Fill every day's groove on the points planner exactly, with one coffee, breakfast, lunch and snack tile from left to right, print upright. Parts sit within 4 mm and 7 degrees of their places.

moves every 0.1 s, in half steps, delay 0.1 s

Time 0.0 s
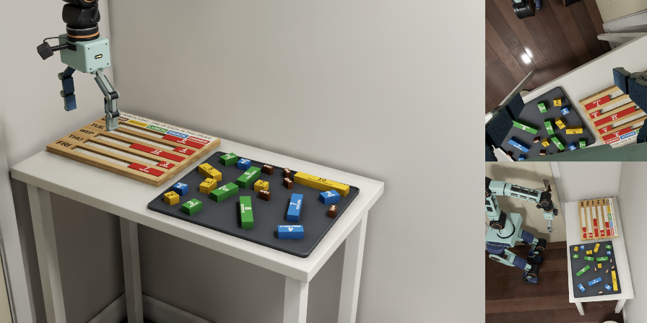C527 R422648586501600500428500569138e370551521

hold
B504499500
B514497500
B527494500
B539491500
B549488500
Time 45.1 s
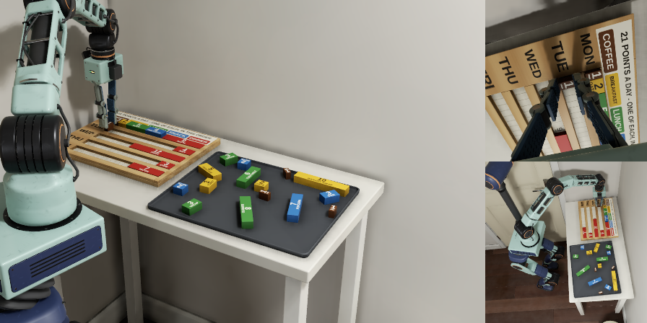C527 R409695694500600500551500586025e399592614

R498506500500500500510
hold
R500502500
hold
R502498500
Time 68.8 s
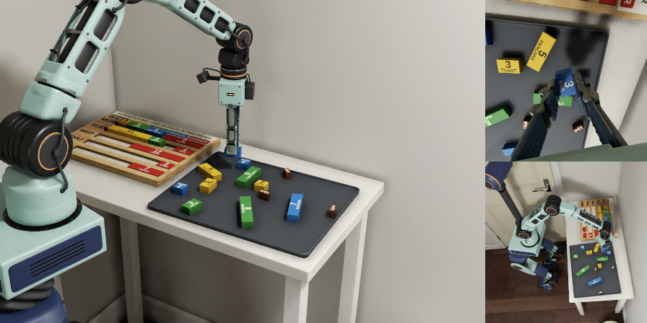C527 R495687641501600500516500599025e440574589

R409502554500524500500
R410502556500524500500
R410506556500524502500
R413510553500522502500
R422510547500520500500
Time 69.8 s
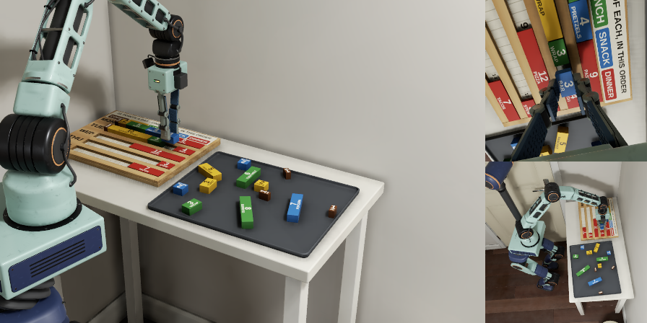C527 R455690667500600500551500586025e419576600

R500500500500500500500
hold
R500502500
R500508500
R500514498500498500500
R498516498
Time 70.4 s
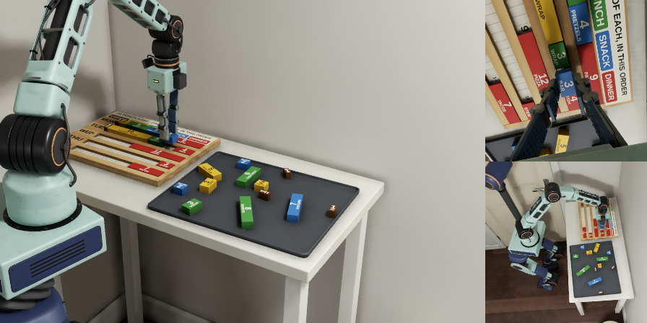C527 R454691667500600500551500586025e419576601

R498514500
R498514502
R498516502
R500516500
R500514500
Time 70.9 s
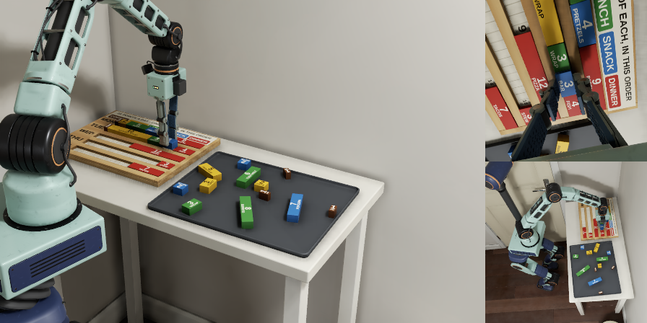C527 R454695667500600500550500586025e420578602

hold
R500502500
hold
hold
R500502500500500500510
hold
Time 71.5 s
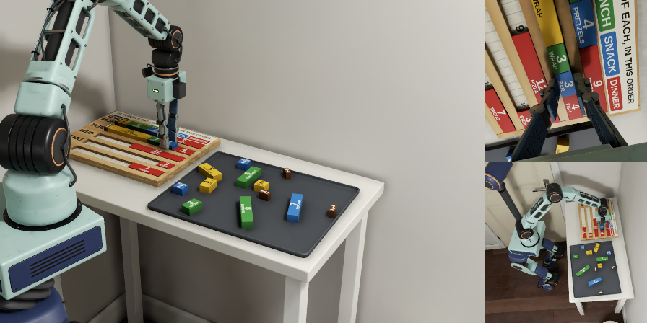C527 R454697667500600500550500586025e420579603

R500500500
hold
R500490500
R500474500
R507466496500498500500
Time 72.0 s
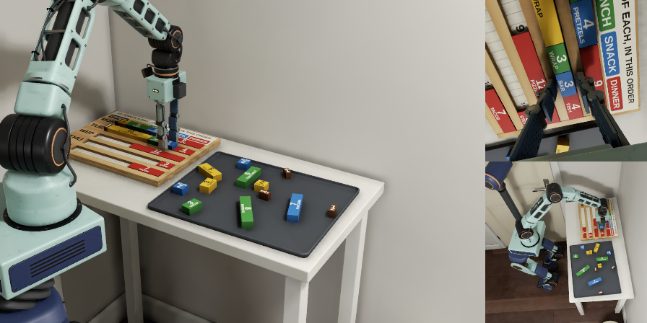C527 R454697667500600500550500586035e420578602

R521474491500494500500
R543484483500488500500
R571490470500480500500
R590492462500474500500
R596494459500472500500
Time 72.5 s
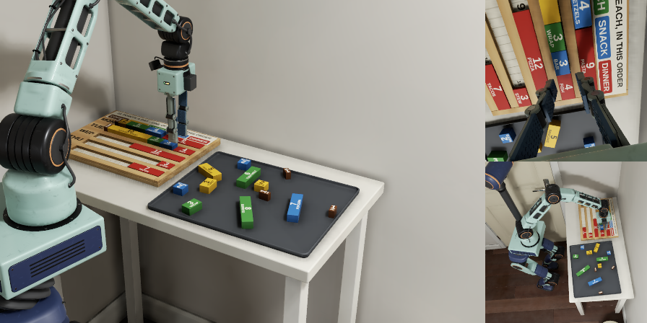C527 R463690663500600500542500591035e424576599

R598498459500472500500
R601500458500472500500
R601500458500472500500
R597500457500472500500
R598502459502472498500
